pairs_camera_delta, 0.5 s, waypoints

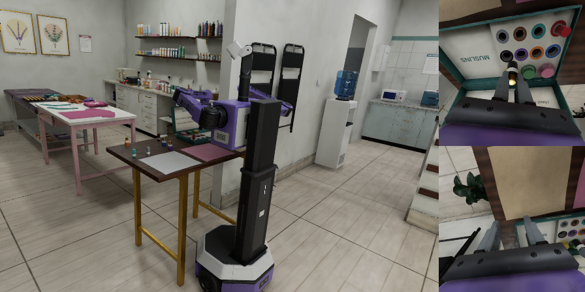R 161 -220 2004, -7 95 31, -68 18 -71, 50. L -135 -177 1973, -19 84 50, -88 8 -47, 17. Base. Camera 579, 7 -95 -31

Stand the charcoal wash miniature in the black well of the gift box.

R: position x=+0 y=+0 z=+0 | L: position x=+10 y=+37 z=+28 rotation rx=+0.3 ry=+0.8 rz=+0.6 grip=-5 | base forward=+0 left=+0 turn_left=+0.0
